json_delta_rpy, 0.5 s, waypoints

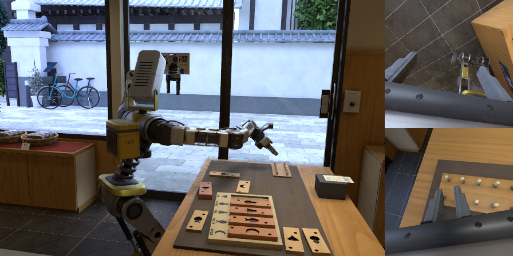R 679 -282 940, 66 -28 -70, -39 -92 0, 20. L 432 377 1220, 0 0 -100, 0 -100 0, 110. Base. Camera -669 -1504 1403, 55 82 -19, 83 -55 2

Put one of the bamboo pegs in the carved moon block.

{"right": {"position": {"x": 55.3, "y": -19.4, "z": -57.3}, "rotation": {"roll": 0.1, "pitch": 0.0, "yaw": -0.1}}, "base": {"forward": -0.3, "left": 0.0, "turn_left": 0.0}}
